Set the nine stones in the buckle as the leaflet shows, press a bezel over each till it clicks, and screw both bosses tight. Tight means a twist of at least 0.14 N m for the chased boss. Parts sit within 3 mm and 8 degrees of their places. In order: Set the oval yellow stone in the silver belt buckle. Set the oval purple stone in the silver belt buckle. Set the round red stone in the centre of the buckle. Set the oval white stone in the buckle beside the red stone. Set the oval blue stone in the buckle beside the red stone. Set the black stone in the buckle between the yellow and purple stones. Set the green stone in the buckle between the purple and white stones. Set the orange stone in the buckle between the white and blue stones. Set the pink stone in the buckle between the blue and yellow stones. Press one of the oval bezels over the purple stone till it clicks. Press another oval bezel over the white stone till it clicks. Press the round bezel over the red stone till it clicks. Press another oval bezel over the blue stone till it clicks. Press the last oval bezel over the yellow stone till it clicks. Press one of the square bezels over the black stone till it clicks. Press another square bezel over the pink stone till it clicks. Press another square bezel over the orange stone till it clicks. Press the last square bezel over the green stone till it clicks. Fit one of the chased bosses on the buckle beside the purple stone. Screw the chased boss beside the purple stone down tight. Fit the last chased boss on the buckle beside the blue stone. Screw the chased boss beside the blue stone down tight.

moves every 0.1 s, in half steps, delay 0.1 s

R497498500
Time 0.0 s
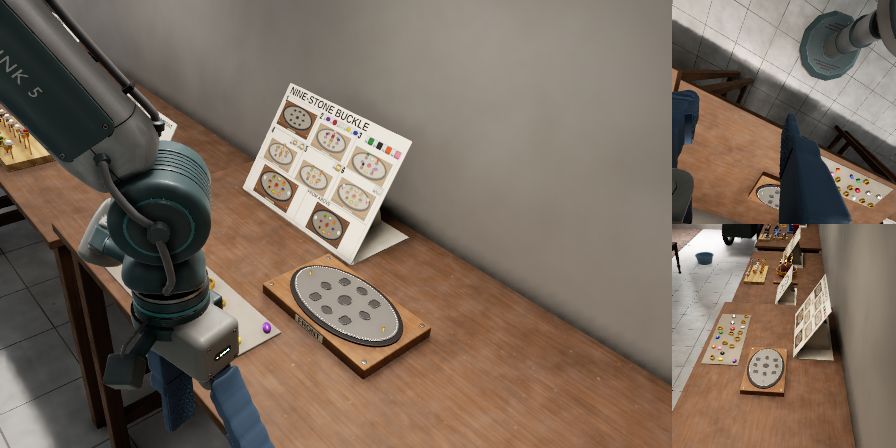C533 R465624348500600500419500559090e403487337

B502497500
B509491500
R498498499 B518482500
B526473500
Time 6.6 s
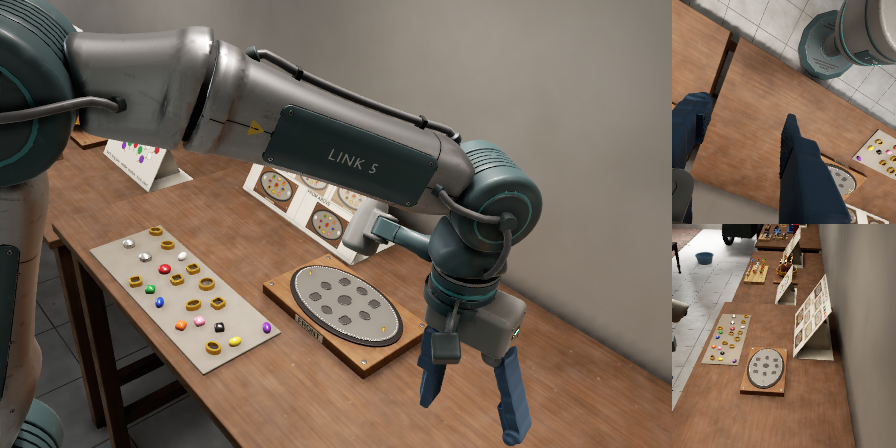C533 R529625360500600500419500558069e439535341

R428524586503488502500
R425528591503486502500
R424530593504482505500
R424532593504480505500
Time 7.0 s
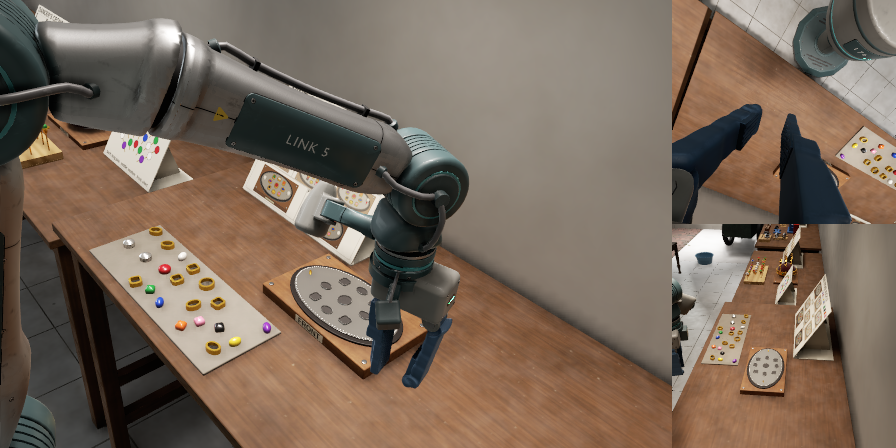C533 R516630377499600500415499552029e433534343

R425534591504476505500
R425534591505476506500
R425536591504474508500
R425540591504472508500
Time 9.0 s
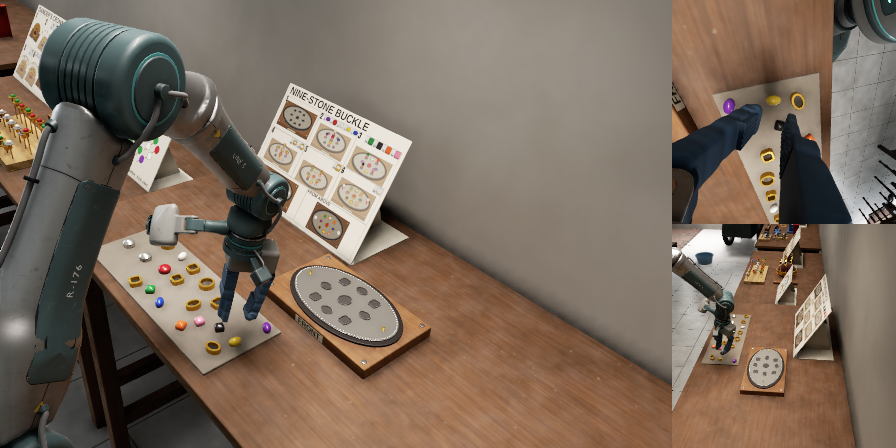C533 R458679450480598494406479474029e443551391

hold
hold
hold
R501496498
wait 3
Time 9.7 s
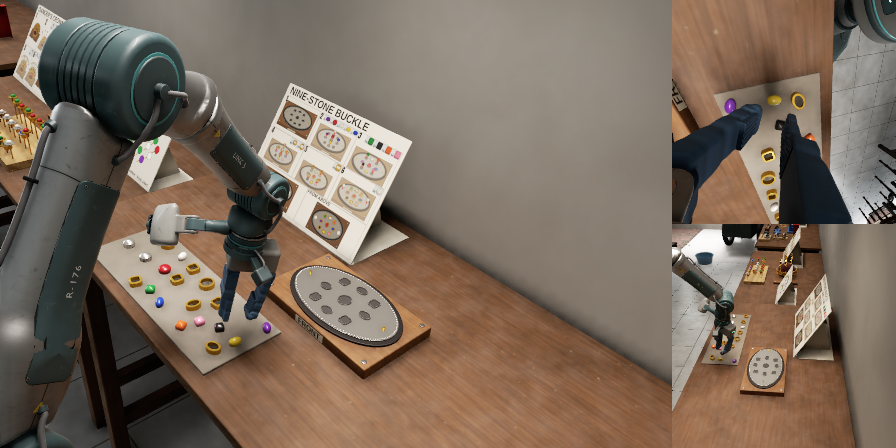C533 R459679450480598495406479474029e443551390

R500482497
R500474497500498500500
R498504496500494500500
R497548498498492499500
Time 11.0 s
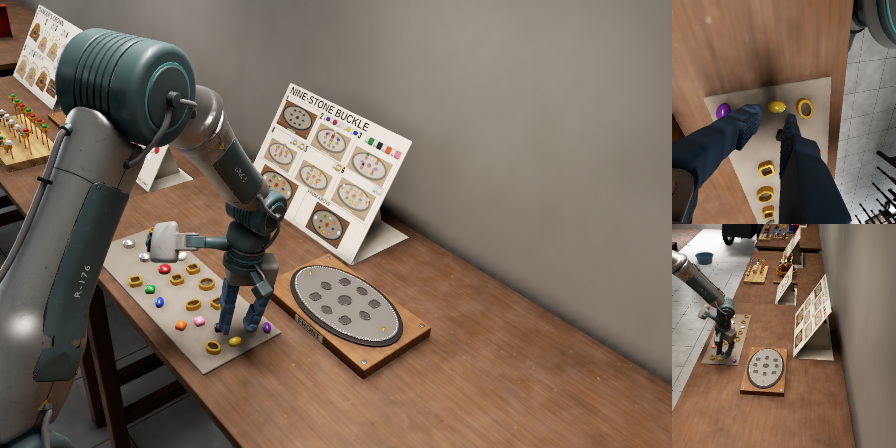C533 R458687450481598493407479470029e444555395

R497524488
R499526494
R501516498
R500506497500500500487
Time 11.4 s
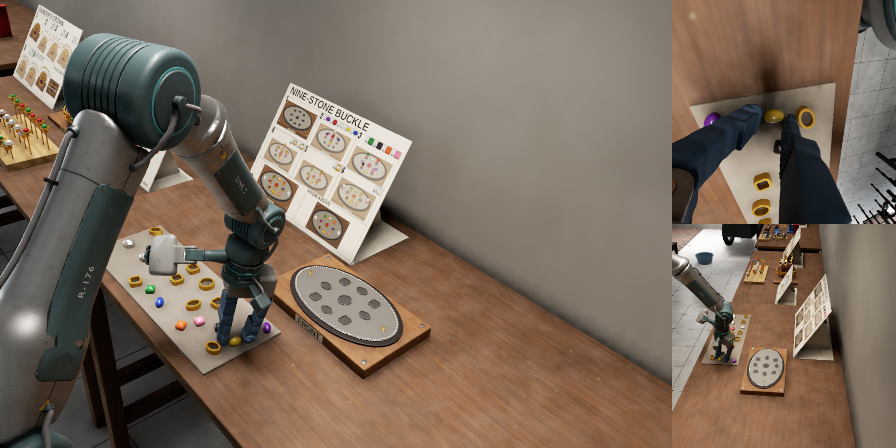C533 R458692449480598494407479469028e445556397

R497504498500500500500
hold
hold
R500498497
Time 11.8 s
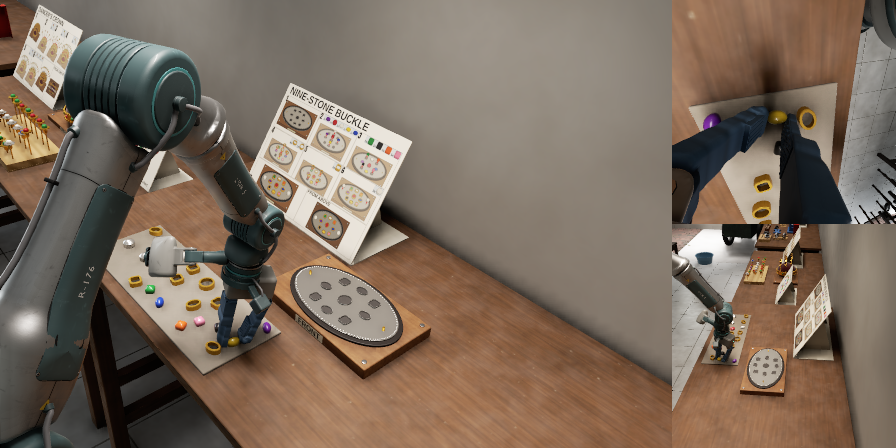C533 R458693449481598494407480469021e445557397

R500482497500500500494
R503460500500504500500
R521434508500522500500
R545422520500542500500
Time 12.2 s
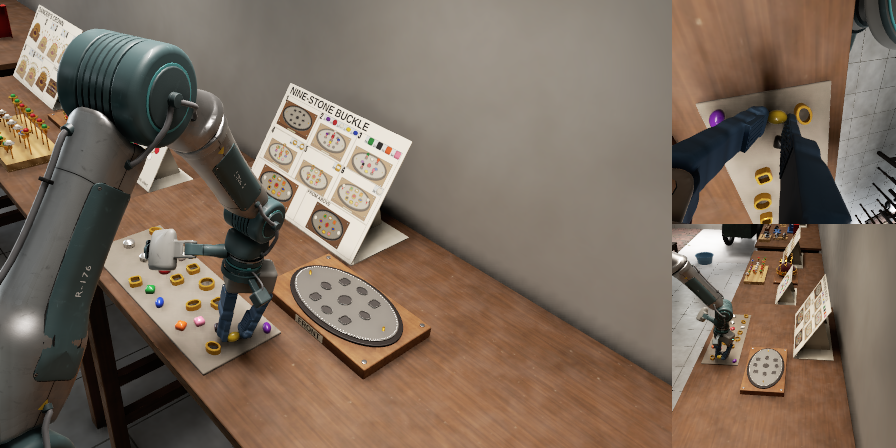C533 R458688449481598494406480472021e444555395

R568432532500562500500
R583450539500576500500
R591468541500582500500
R593480539501584498500
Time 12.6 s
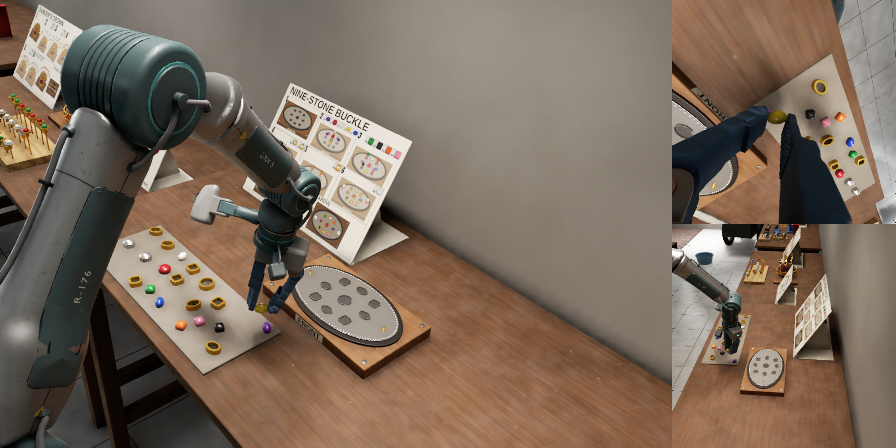C533 R471676455479598502403479511021e448553390

R594492540502586497500
R594498540502584497500
R591508538502580497500
R582516534502572497500
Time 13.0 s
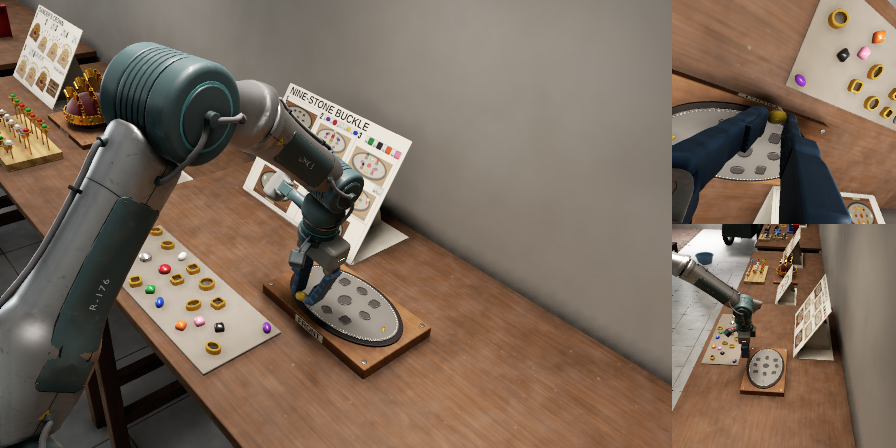C533 R490674463484598513427479565021e456557390

R560524523502552497500
R535528513502530497500
R514518505502514497500
hold
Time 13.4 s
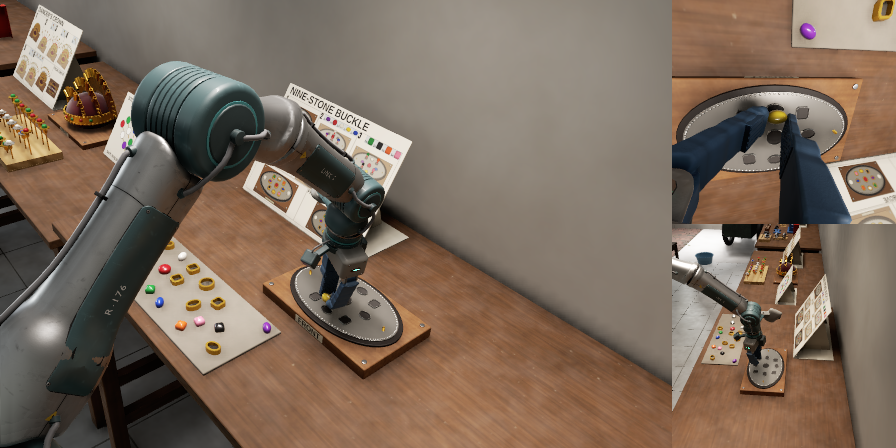C533 R504679469491598519459479589021e462562393

hold
hold
hold
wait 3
R498512499499500502500
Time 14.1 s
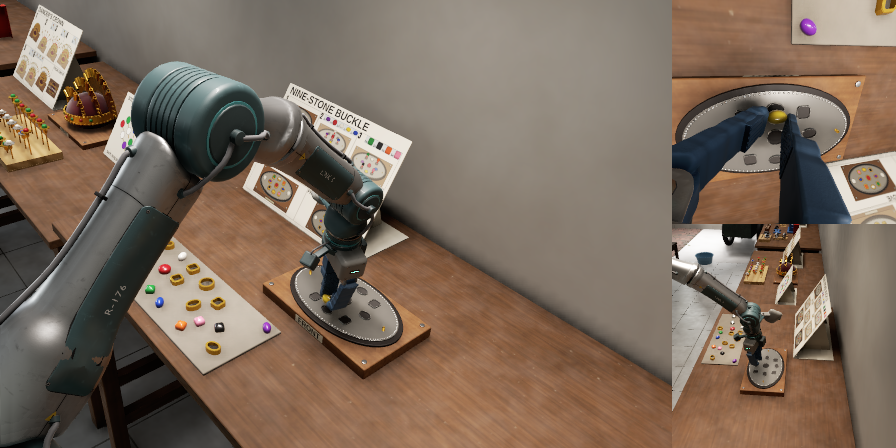C533 R504680469492598520459479589021e462562394

R497526500
R497526500
R498514499
R500504497
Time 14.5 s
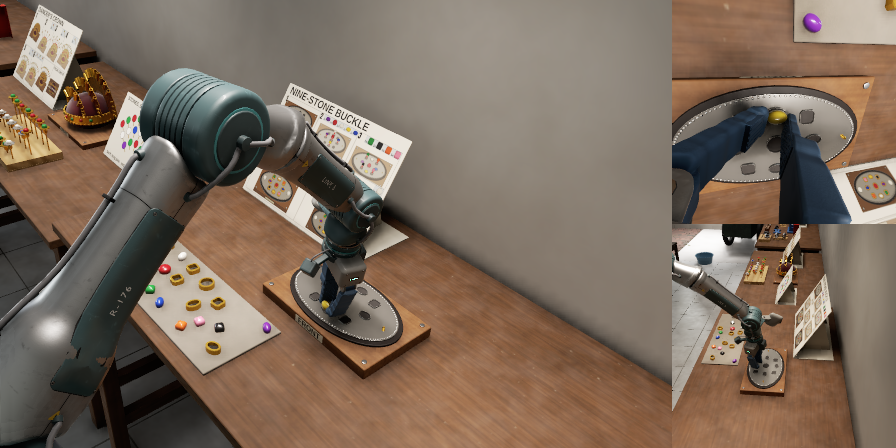C533 R504684469491598519459479589021e463565395

R500502497
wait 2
R498500499500498500510
R498500499500498500507
hold
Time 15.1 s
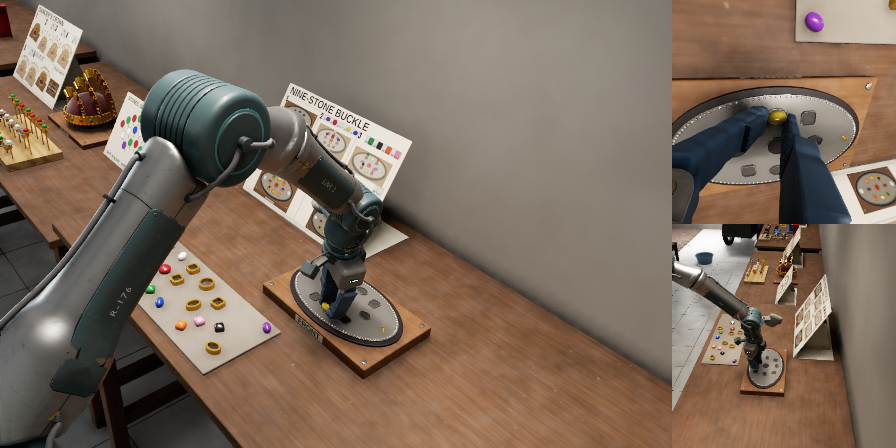C533 R504685469491598519459479589021e463565396

hold
R500496497
R498482496
R492466494
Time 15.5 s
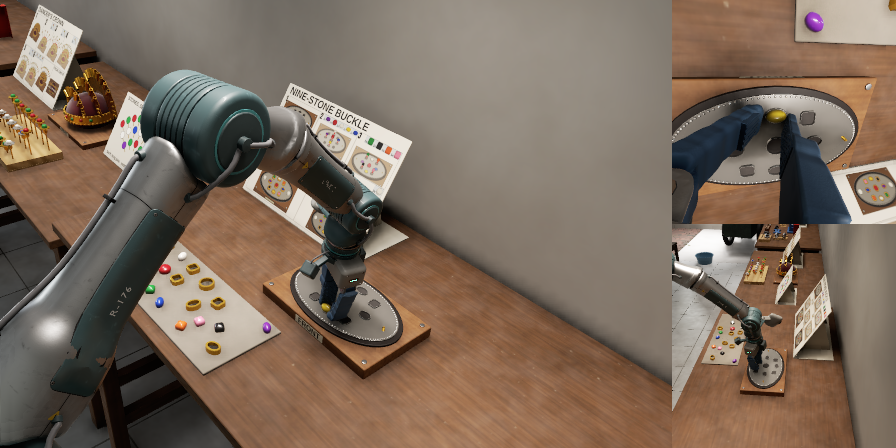C533 R504685469491598519458479589027e463565396

R465460487500496500500
R434466480500490500500
R409482472500486500500
R402498469500486500500
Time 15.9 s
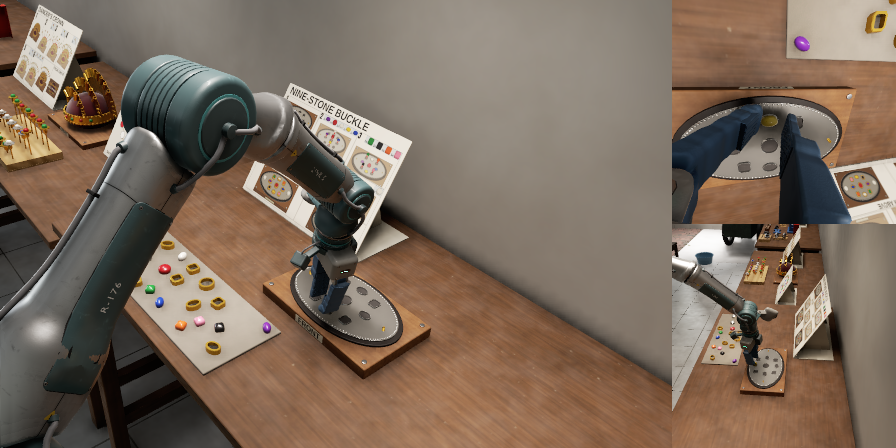C533 R497678467491598519456479587028e458559392

R408520471498488499500
R423534474500488500500
R450540484
R477534491
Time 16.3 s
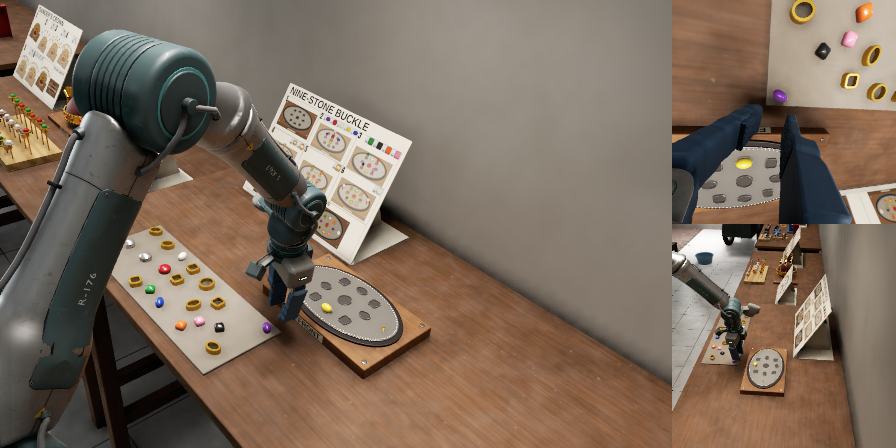C533 R479682462490598518447480583028e450554390

R492520494
hold
R498496499500498500500
hold
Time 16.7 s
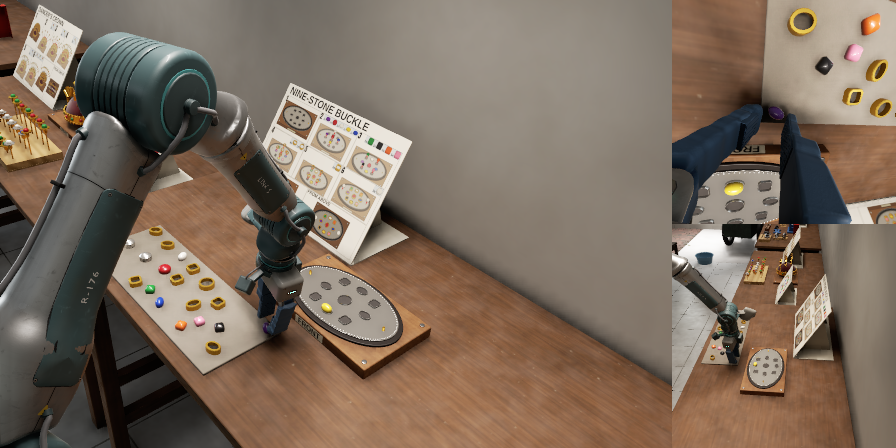C533 R475687460489598518447479582028e450555392

R498500499500500500500
R493508500500504500500
R486516502500508500500
R489524502
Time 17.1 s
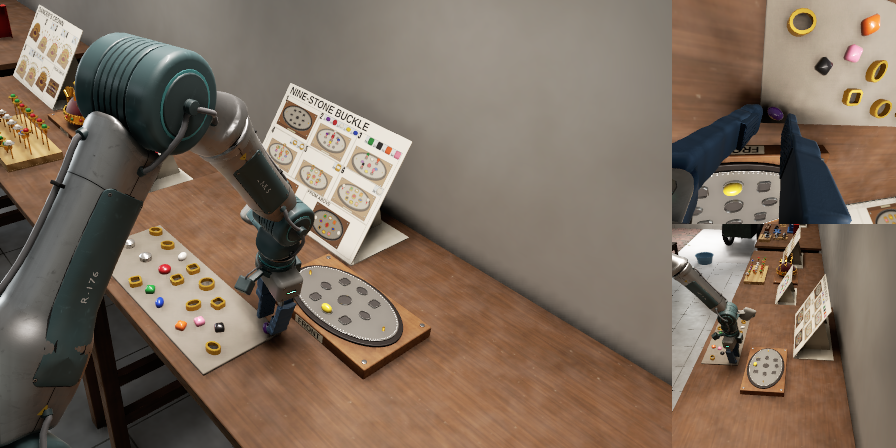C533 R475688461489598518447479582028e450555392

R494524498
R500516497
R500506497500500500488
R498502499
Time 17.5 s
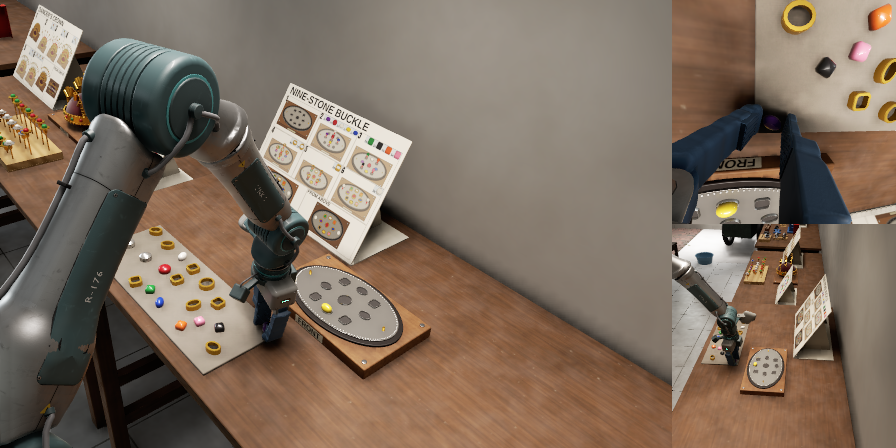C533 R474692461490598518449479584028e450557395

hold
hold
hold
hold
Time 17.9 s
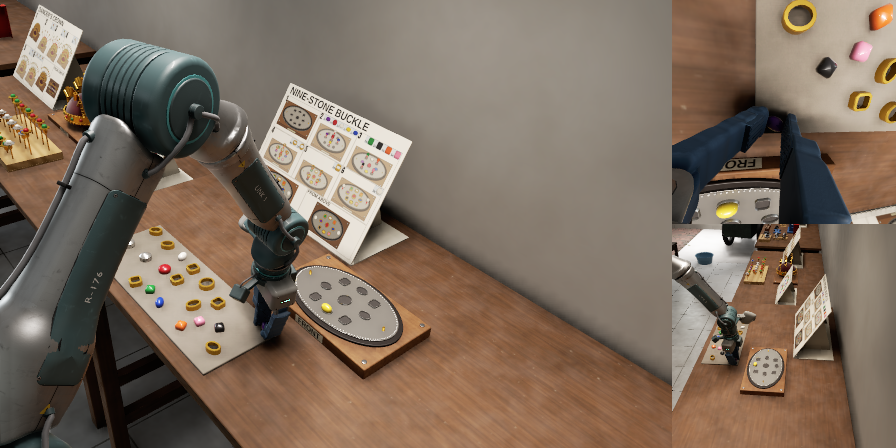C533 R474692461490598517449480584021e450557395

R498498499500500500494
R498480499
R502458504502498501500
R520434520502488501500
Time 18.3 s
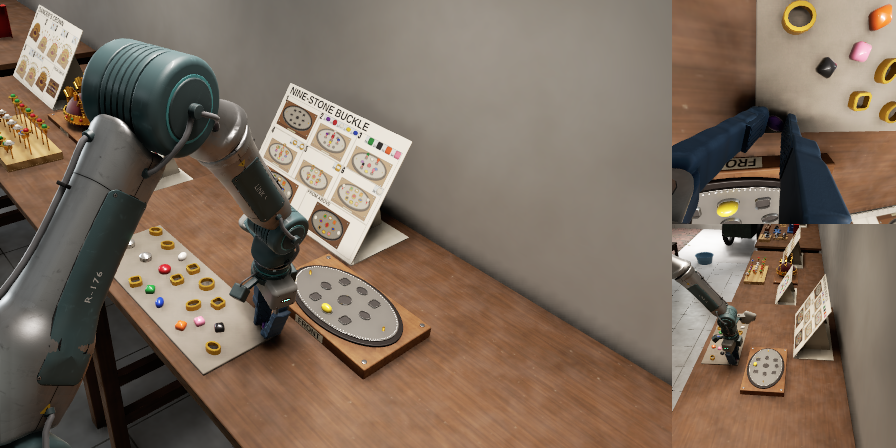C533 R474691461490598517449480584020e450557395

R545424540500478500500
R571436563499466502500
R581460573499460502500
R556484550500472500500
